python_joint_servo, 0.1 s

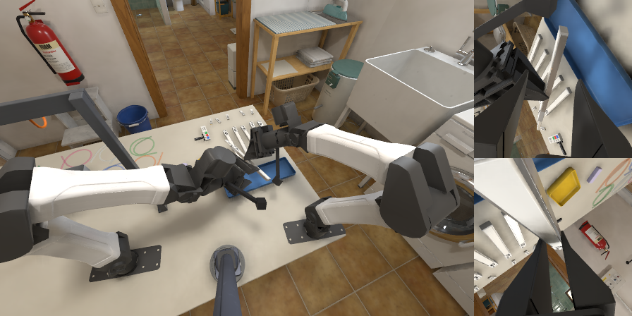R joints 18 -22 138 19 61 14, 306 -120 112, 43 66 -62, -42 75 51, 17. L joints 71 -5 128 3 108 97, 211 -113 145, 54 -63 -56, -29 48 -83, 51. Camera -86 -13 638, 60 -10 -79, -17 -99 0
right.servo_j([0.322, -0.386, 2.409, 0.337, 1.061, 0.252])
right.gripper.move(0.017)
left.servo_j([1.246, -0.093, 2.234, 0.054, 1.884, 1.698])
left.gripper.move(0.051)

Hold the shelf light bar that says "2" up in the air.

right.servo_j([0.327, -0.400, 2.376, 0.375, 1.034, 0.298])
right.gripper.move(0.007)
left.servo_j([1.235, -0.036, 2.212, 0.024, 1.874, 1.692])
left.gripper.move(0.041)
